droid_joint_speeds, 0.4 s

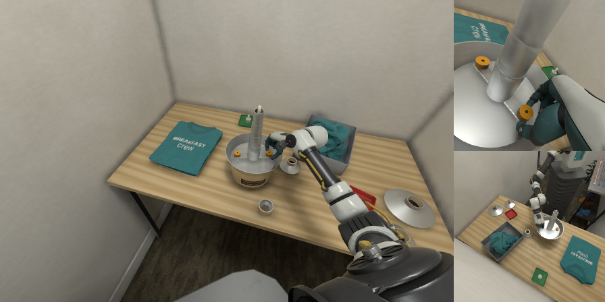R joints 13 40 88 51 -57 -4, 524 -430 144, 12 17 -98, 99 5 13, 17, tips 17 25 124, 15 69 125, 6 44 66, -10 40 59, -22 39 54. Torso joints 446. Base. Head -23 46. Camera 65 -38 750, 64 -27 -72, -39 -92 0

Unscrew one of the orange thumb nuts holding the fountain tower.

[-0.12, -0.49, 0.21, -1.73, -0.17, 1.96, 0.80, -0.003, -0.005, 0.000, 0.000, 0.005, 0.000, 0.000, -0.001, 0.011, 0.000, 0.002, 0.009, -0.001, 0.000, 0.007, 0.000, 0.000, 0.000, 0.000, 0.00, 0.00]
